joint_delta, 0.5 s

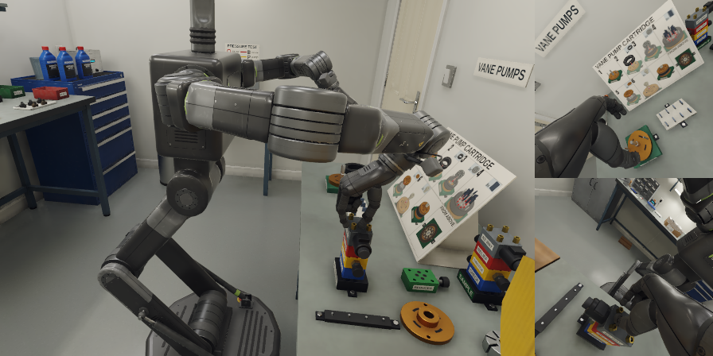R joints 98 45 -106 89 119 -107 -138, 390 -271 170, 0 1 -100, -100 -5 0, 7, tips 15 31 124, 15 63 125, 6 44 74, -10 40 66, -21 39 60. L joints 95 58 -84 132 62 -84 73, 414 190 247, 0 0 -100, -100 2 0, 72, tips 15 -3 125, 23 -90 126, 6 -91 126, -10 -40 66, -22 -39 59. Torso joints 317. Base. Camera 245 -865 530, -7 91 -41, 99 9 4

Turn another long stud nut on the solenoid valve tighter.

R500495499503491494489493t500508500i500492500m500500500r500500499l500500500 L500500500500500500500501t500501500i500500500m500500500r500500500l500500500 B500500500
